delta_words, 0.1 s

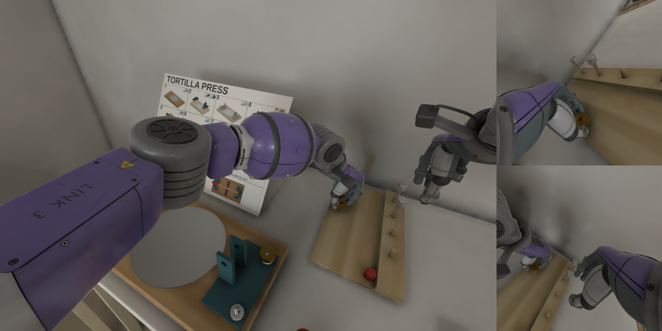R 311 264 294, 0 100 0, 51 0 86, 36, tips 15 22 124, 24 73 126, 6 72 126, -10 40 66. L 242 424 415, -1 100 0, -89 -1 -45, 23, tips 15 -28 124, 24 -66 125, 7 -65 125, -10 -41 59. Base. Camera 446, 0 59 81, 100 0 0

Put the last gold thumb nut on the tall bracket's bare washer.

R right 0 close 1t500500501i500500500m500500500r500500500 L right 1 close 15t500493498i499503500m500503499r500499499 B500500500
